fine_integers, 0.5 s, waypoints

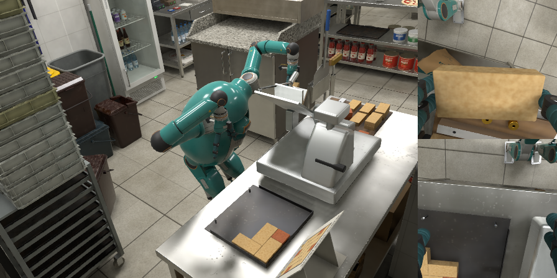R 271 -358 262, 0 0 -100, 0 100 0, 126, tips 0 -75 146, 12 74 147, -12 74 147. L 259 435 174, 1 -1 -100, -8 100 -1, 105, tips 0 62 146, 12 -60 147, -12 -60 147. Base. Camera 1025 -1433 1190, -51 66 -56, 83 55 -12
27122,-35784,26179,-27,-31409,0,12610,0,-7491,14558,1151,7366,14673,-1152,7365,14673,25884,43531,17403,-1309,31328,-85,10495,0,6194,14585,1152,-6016,14693,-1152,-6006,14700,0,0,0

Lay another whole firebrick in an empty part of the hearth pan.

27099,-35867,26157,-29,-31413,-18,12610,0,-7487,14559,1152,7360,14675,-1151,7360,14675,25864,43459,17528,-1309,31323,-68,8977,0,3590,14687,1151,-3916,14794,-1152,-3909,14801,-2597,-6909,3
